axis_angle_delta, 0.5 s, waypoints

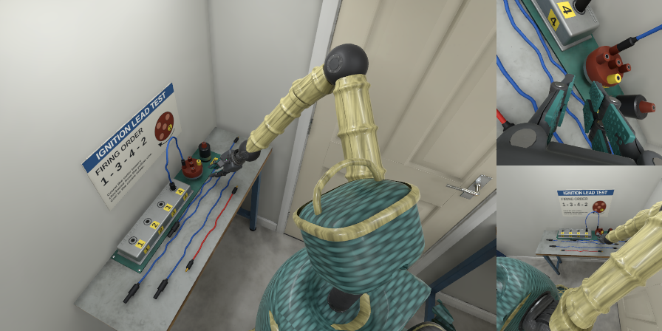R 757 -158 104, 52 39 -76, 84 -41 37, 26. Base. Camera 31 272 1129, 49 -42 -76, -62 -78 3

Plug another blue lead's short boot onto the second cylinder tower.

position: 0.8 -8.4 -0.4; rotation: -0.67 0.40 0.63 30.7
base: 0.0 0.0 0.0
